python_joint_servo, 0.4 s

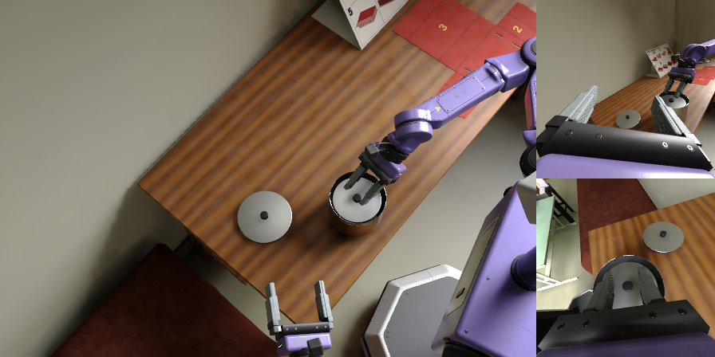R joints 60 74 111 136 75 49 -25, 415 -95 145, 28 70 -66, 93 -36 0, 42. L joints 134 115 53 142 -39 -35 119, 421 208 318, 59 -81 -7, -76 -52 -39, 94. Torso joints 672. Camera 286 391 1495, 23 -29 -93, -88 -47 -7
right.servo_j([1.054, 1.293, 1.943, 2.376, 1.312, 0.861, -0.436])
right.gripper.move(0.042)
left.servo_j([2.342, 2.014, 0.927, 2.477, -0.684, -0.608, 2.078])
left.gripper.move(0.094)
torso.move(0.672)

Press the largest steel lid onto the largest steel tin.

right.servo_j([1.140, 0.984, 1.889, 2.210, 0.891, 1.050, -0.007])
left.servo_j([2.343, 2.014, 0.926, 2.477, -0.683, -0.609, 2.077])
